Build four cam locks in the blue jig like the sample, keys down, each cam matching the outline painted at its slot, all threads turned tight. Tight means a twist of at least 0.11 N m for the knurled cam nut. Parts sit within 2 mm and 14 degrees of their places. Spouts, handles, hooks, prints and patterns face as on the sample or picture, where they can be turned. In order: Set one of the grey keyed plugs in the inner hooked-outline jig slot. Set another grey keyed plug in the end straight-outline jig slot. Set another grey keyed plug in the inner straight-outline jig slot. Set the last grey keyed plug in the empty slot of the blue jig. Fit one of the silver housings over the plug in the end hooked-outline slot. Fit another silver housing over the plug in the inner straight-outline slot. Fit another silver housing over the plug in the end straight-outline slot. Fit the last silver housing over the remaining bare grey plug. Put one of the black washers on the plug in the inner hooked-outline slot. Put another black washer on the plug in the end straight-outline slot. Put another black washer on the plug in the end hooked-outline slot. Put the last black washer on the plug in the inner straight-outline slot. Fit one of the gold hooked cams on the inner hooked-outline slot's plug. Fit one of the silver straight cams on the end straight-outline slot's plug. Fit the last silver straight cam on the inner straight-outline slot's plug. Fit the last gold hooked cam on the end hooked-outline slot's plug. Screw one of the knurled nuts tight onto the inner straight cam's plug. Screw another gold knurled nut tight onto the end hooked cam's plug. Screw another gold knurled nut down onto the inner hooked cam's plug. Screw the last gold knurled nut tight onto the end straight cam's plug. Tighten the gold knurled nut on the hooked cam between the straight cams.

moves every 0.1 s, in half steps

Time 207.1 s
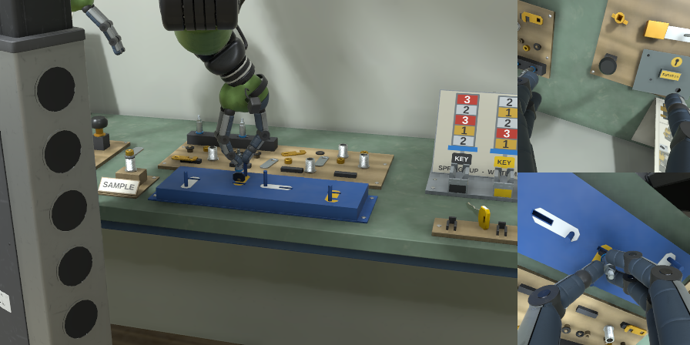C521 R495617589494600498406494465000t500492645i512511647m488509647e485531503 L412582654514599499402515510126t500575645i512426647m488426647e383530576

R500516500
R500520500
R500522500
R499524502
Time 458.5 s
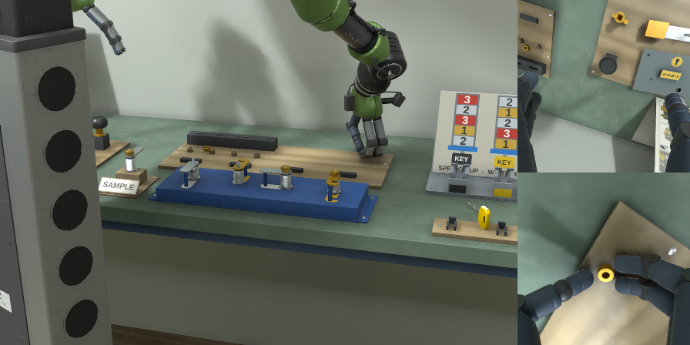C521 R557635639500600500534500406019t500482629i512518631m488517630e517525574 L412582654514599498402515510126t500575645i512426647m488426647e382530576

hold
Rt500499501
Rt500503501i500495500m500496500
Rt500504501m500495500
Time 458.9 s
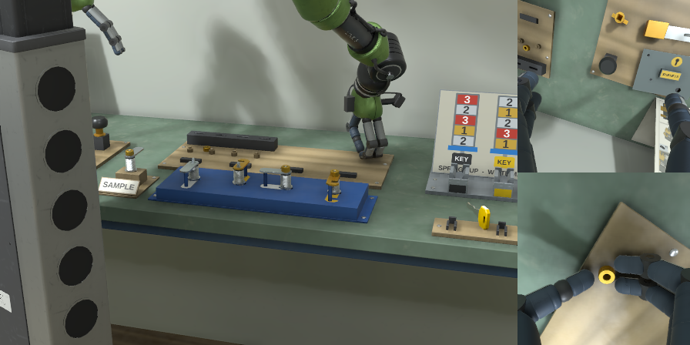C521 R557636639500600500534500406018t500482629i512518631m488517630e518524574 L412582654514599498402515510126t500575645i512426647m488426647e382530576

Ri500495500
Rt500504500i500495499m500495500
Rt500504500i500495499m500495500
Rt500500501i500495500m500499500
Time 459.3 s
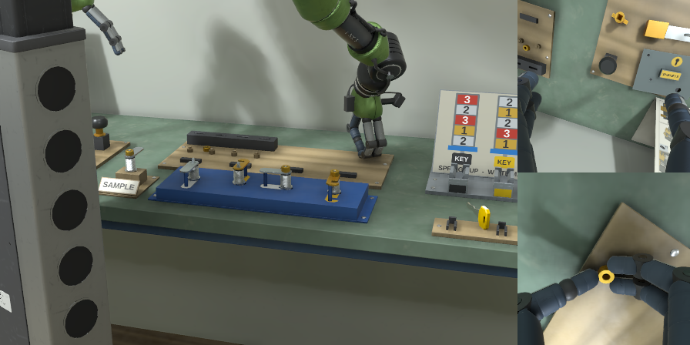C521 R557636639500600500534500406008t500487629i512512631m488512631e518524574 L412582654514599498402515510126t500575645i512426647m488426647e382530576

Rt500500501i500499500
Rt500502499i500499499m500498498
Rt500503498m500497498
Rt500504498i500498498m500496498
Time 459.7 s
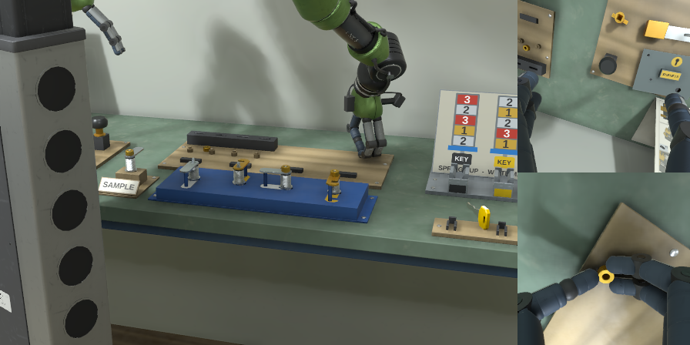C521 R558636639500600500534500406007t500487629i512511631m488512631e518524574 L412582654514599498402515510126t500575645i512426647m488426647e382530576

hold
R498500496t500503499
hold
hold
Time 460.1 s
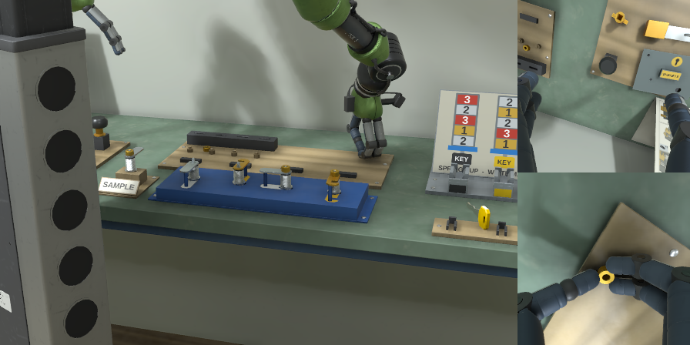C521 R558636639500600500534500406006t500488629i512511630m488512630e518524574 L412582654514599498402515510126t500575645i512426647m488426647e382530576

R496488495500496500500
R491476492497488501500
R481468485498470499500
R469468474497450498500
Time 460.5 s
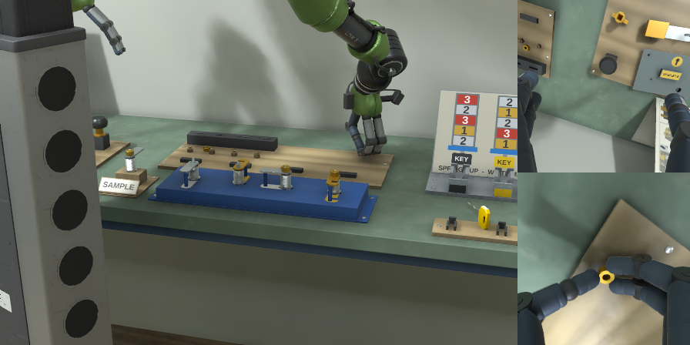C521 R557633638500600500539499408006t500488629i512511630m488512631e515526571 L412582654514599498402514510126t500575645i512426647m488426647e382530576

R456474466497432498500
R448478458497418498500
R443480455497410498500
R442482454497406498500
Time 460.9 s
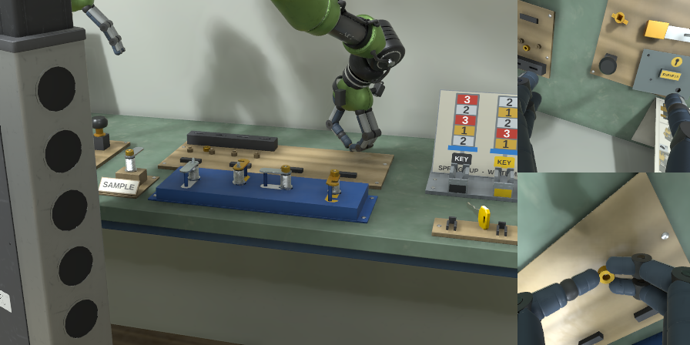C521 R550630632503600498571497430006t500488629i512511630m488512631e510530566 L412582654514599498402515510126t500575645i512426647m488426647e382530576

R440482453497404498500
R440482453498404496500
R440482453498404496500
R440482453498404496500
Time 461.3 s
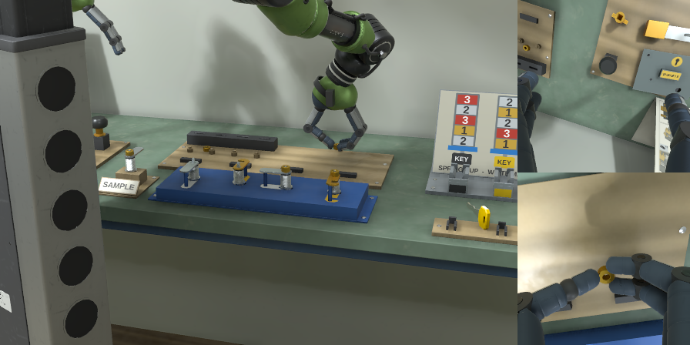C521 R541627625506600500596494474006t500488629i512511630m488512631e504533562 L412582654514599498402514510126t500575645i512426647m488426647e382530576

R439482454498404496500
R440484453498404496500
R440482453501404496500
R440482453501404496500
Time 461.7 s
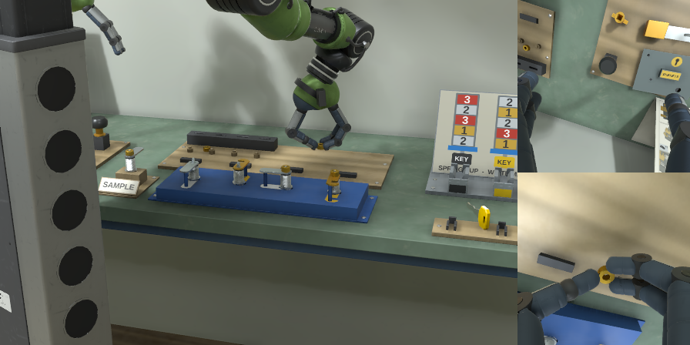C521 R532625619508600503596492525006t500488629i512511630m488512631e497535557 L412582654514599498402515510126t500575645i512426647m488426647e382530576

R440482453501404496500
R440484453501404496500
R440484453502406497500
R441484451501406498500
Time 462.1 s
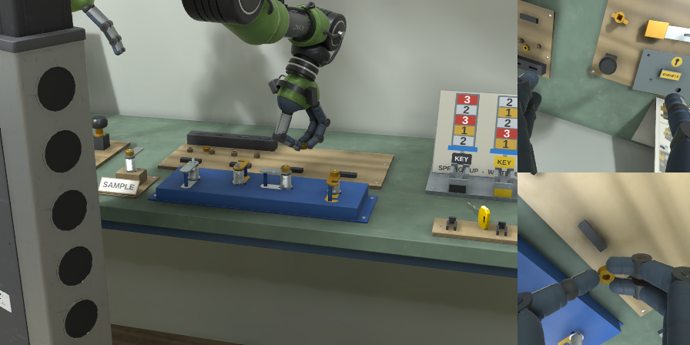C521 R523622612508599508571489569006t500488629i512511630m488512631e490537549 L412582654514599498402515510126t500575645i512426647m488426647e383530576

R441482451503404499500
R441482451503404499500
R440482453500404500500
R440484453498404499500
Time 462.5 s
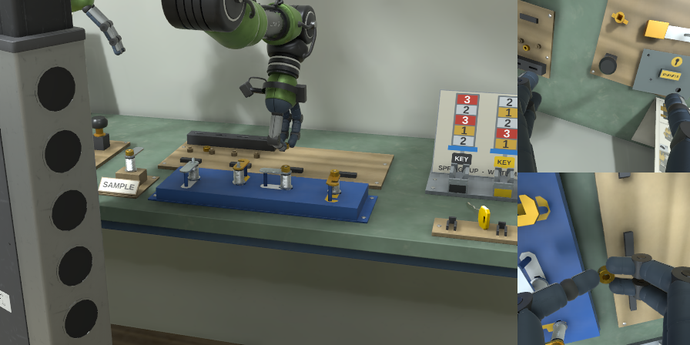C521 R515620606504599512534487593006t500488629i512511630m488512631e484538539 L412582654514599498402515510126t500575645i512426647m488426647e383530576

R440484453496404499500
R441484451496404499500
R441482451496404499500
R441484451496404499500
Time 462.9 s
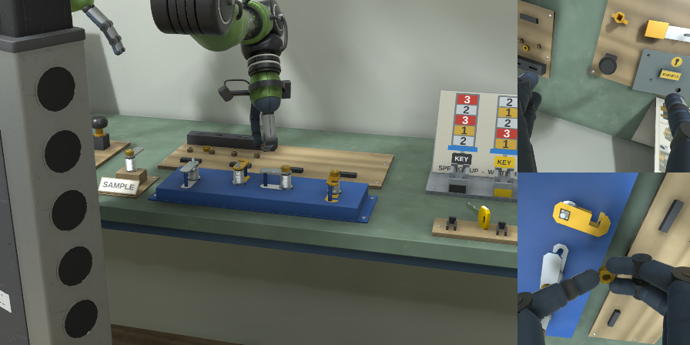C521 R504617598498599511478489597006t500488629i512511630m488512631e481537528 L412582654514599498402515510126t500575645i512426647m488426647e383530576

R443486452494404498500
R445490453495408497500
R455506463495424497500
R466520472497444498500
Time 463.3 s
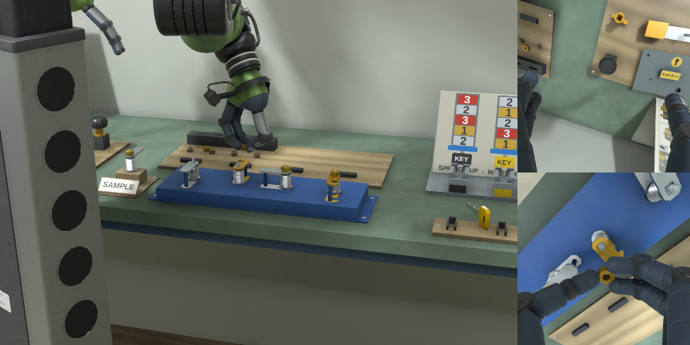C521 R497616591495600506438492578006t500488629i512511630m488512631e483536518 L412582654514599498402515510126t500575645i512426647m488426647e383530576

R480522484498466499500
hold
hold
hold
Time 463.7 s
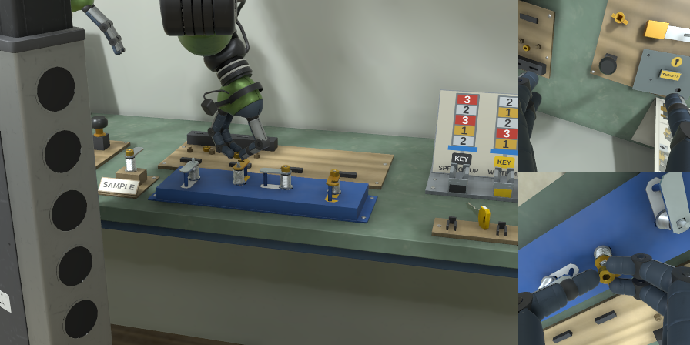C521 R493618589495600504424493565006t500488629i512511630m488512631e484535516 L412582654514599498402515510126t500575645i512426647m488426647e383530576

hold
hold
R501504498
R501510498
R501512498
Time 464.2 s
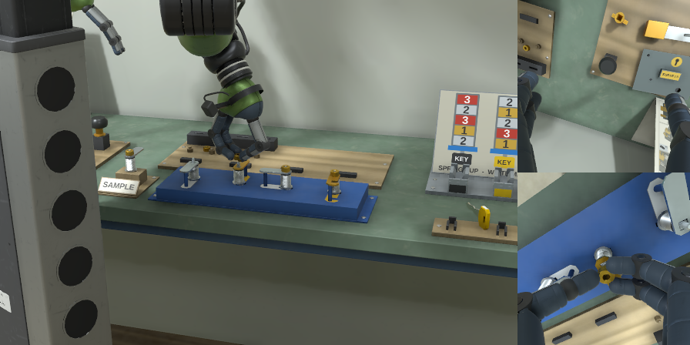C521 R493619588495600504424493565006t500488629i512511630m488512631e484535516 L412582654514599499402515510126t500575645i512426647m488426647e383530576

R500512500
R500510500
R500510500
R500510500
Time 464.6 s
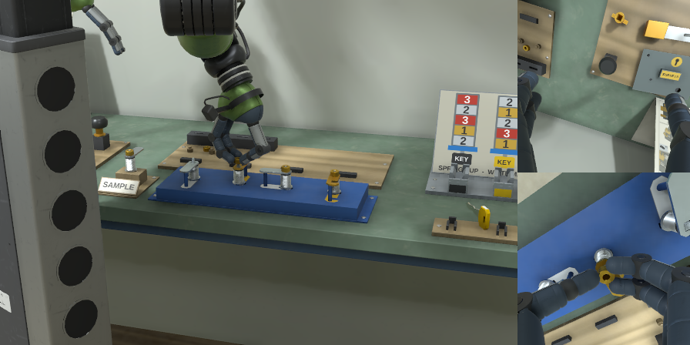C521 R493621588495600504424493565006t500488629i512511630m488512631e484535516 L412582654514599498402515510126t500575645i512426647m488426647e383530576

R500510500
hold
hold
hold
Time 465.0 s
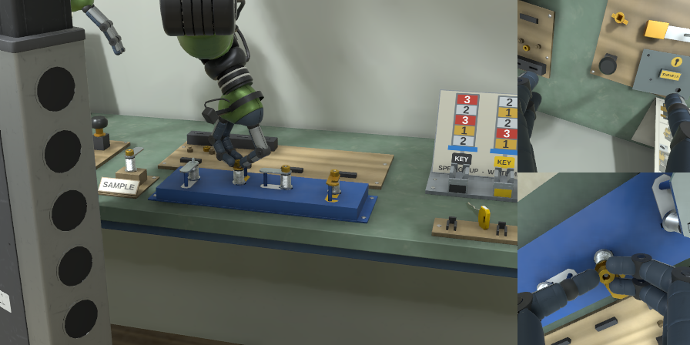C521 R494622589495600504424493565006t500488629i512511630m488512631e484535517 L412582654514599498402515510126t500575645i512426647m488426647e383530576

hold
R498500499500526500500t500504498i500497499m500495497
R497500498500554500500t500505497m500494497
R497500498500590500500
R497500498500616500500i500497499
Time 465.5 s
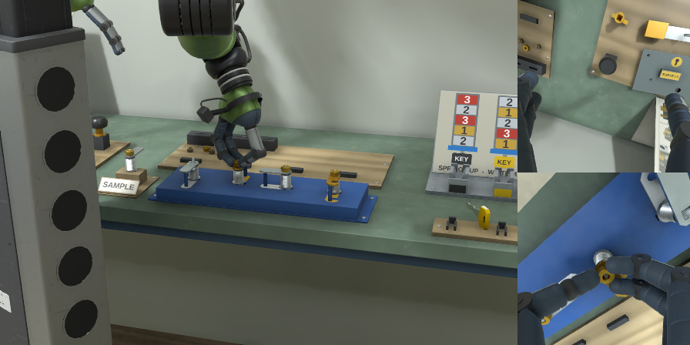C521 R493622589496600506440493580006t500488628i512510630m488512630e483536518 L412582654514599499402515510126t500575645i512426647m488426647e383530576

R498500499500634500500
R498500499497642501500
R497500501497646501500
R497500501499646502500
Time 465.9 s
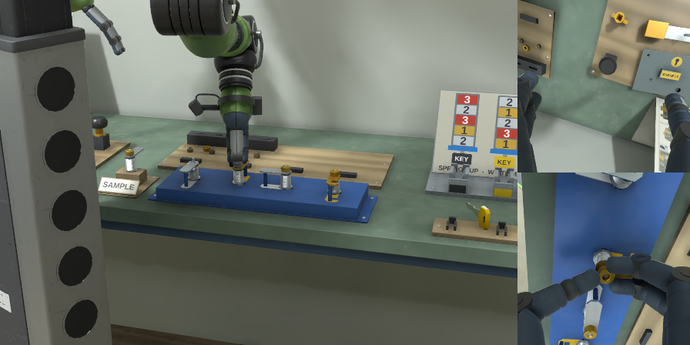C521 R493622589501600508508492599006t500488628i512510630m488512630e481536522 L412582654514599498402515510126t500575645i512426647m488426647e383530576

R498500499499646502500
R498500499499646502500
R497500501499646502500
R497500501499646502500
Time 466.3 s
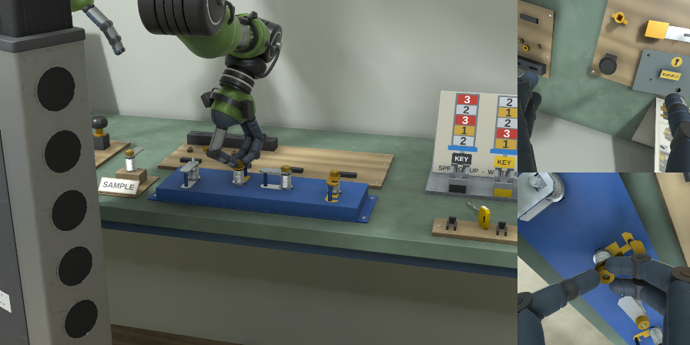C521 R493622589506600505575493565006t500488628i512510630m488512630e478536521 L412582654514599498402515510126t500575645i512426647m488426647e383530576

R499500502499648502500
R499500502499648502500
R499498502501648503500
R500498500502646501500
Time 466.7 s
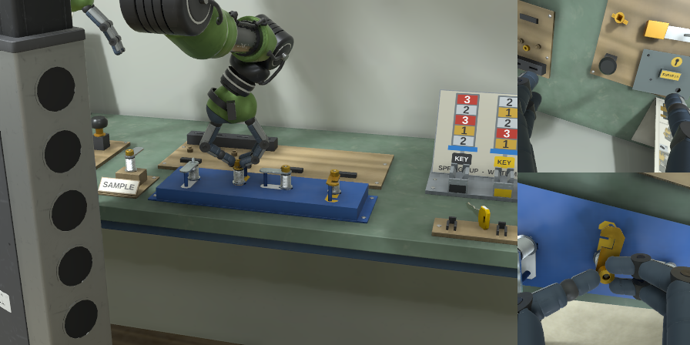C521 R493622589507600499599493493006t500488628i512510630m488512630e473534515 L412582654514599498402515510126t500575645i512426647m488426647e383530576

R500500500502646501500
R502500501502646501500
R502500501502644501500
R503500499502642501500
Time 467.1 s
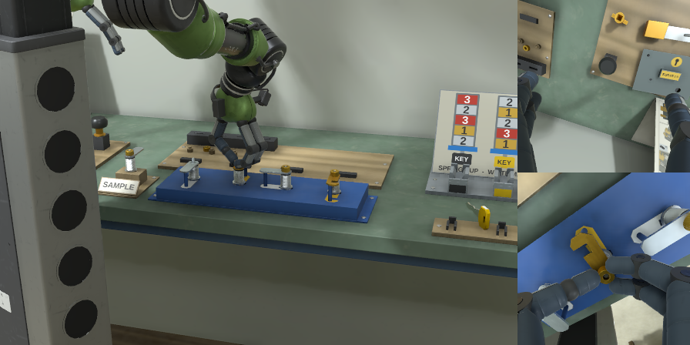C521 R493622589505600494566493425006t500488628i512510630m488512631e469531507 L412582654515599499402515510126t500575645i512426647m488426647e383530576

R503500499503628499500
R502498501503608499500t500504499m500495498
R501496503503574499500t500501500i500499500m500498499
Rt500499500i500501500m500501500
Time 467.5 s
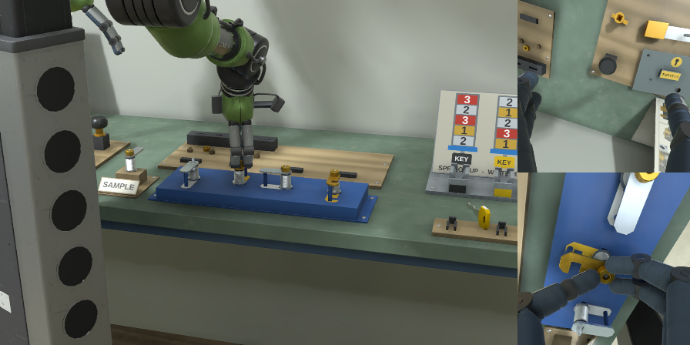C521 R494622589501600492515492401006t500488628i512510630m488512631e472529501 L412582654515599499402515510126t500575645i512426647m488426647e383530576

R499496502503518499500t500498500i500502500m500502500
Rt500497500i500503500m500503500
Rt500496500i500504500m500504500
hold
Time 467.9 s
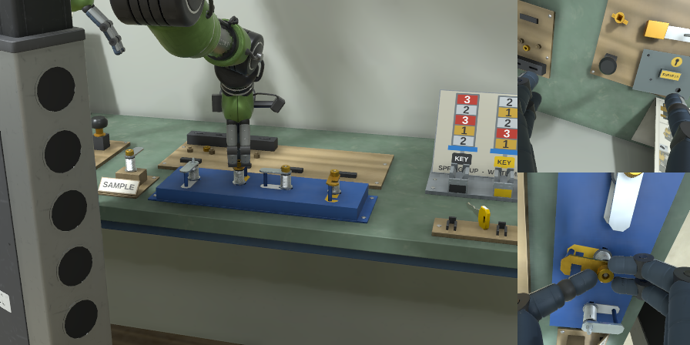C521 R493622589500600494503494400012t500485629i512513631m488515631e473529500 L412582654514599499402515510126t500575645i512426647m488426647e383530576

Ri500504500
hold
hold
Rt500499501
R499500502
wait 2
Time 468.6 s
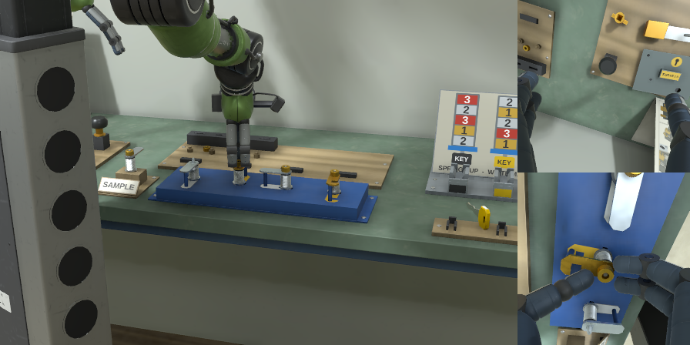C521 R493622589500600494503494400018t500482630i512517631m488517631e473529500 L412582654514599499402515510126t500575645i512426647m488426647e383530576

hold
R500500500500474500500
R500500500500444500500
R500500500500408500500
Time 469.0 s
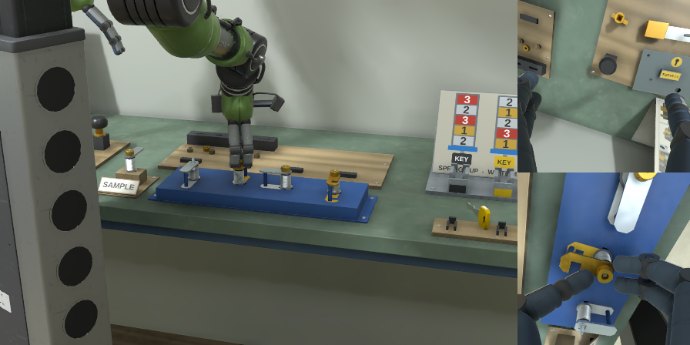C521 R494622589502600493518493402018t500482630i512517631m488517631e472529501 L412582654514599499402515510126t500575645i512426647m488426647e383530576

R497500501500384500500
R496498502502364501500
R497498505502354501500
R498498503502348504500
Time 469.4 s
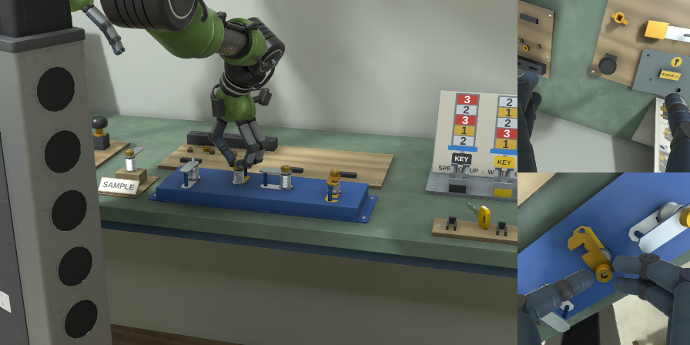C521 R493622589506600495577492437018t500482630i512517631m488517631e469531507 L412582654515599499402515510126t500575645i512426647m488426647e382530576

R498498503501346503500
R498500499501344503500
R498498496499344502500
R498500496499344502500
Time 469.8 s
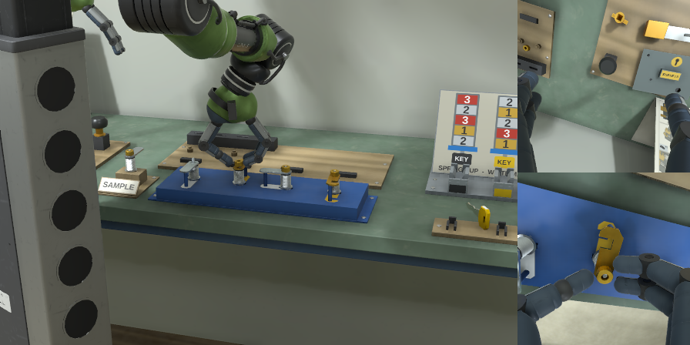C521 R493622589507600502599492514018t500482630i512517631m488517631e473535516 L412582654514599499402515510126t500575645i512426647m488426647e383530576

R498498496497344501500
R499498497497346501500
R499498497497346501500
R501500496497346501500
